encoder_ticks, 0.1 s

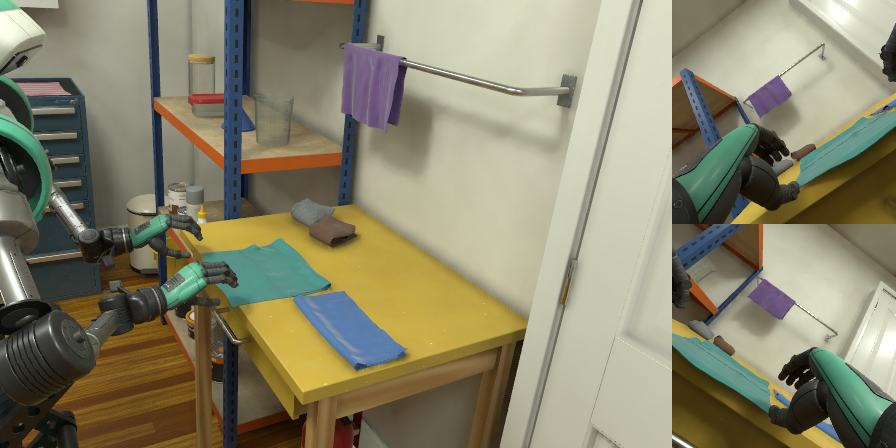R joints 19 59 -71 125 -73 -63 112, 429 -132 900, 84 13 -53, 53 8 85, 38, tips 15 20 124, 21 73 125, 4 73 125, -13 74 122, -27 76 109. L joints 30 54 -82 122 -70 -70 110, 434 102 900, 85 -11 -52, -51 7 -86, 39, tips 15 -20 124, 21 -74 126, 4 -74 125, -12 -74 122, -28 -76 109. Torso joints 283. Base. Camera 75 -1188 1515, 47 80 -38, 88 -48 7
2262,2722,1245,3467,1216,1335,3327,38,15,20,124,21,73,125,4,73,125,-13,74,122,-27,76,109,2387,2659,1111,3439,1249,1253,3294,39,15,-20,124,21,-74,126,4,-74,125,-12,-74,122,-28,-76,109,283,0,0,2048

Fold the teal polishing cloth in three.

2253,2703,1220,3424,1158,1313,3368,38,15,20,124,21,73,125,4,73,125,-13,74,122,-27,76,109,2370,2642,1099,3398,1203,1241,3327,39,16,-20,124,20,-74,126,4,-74,125,-12,-74,122,-28,-75,109,283,0,0,2048
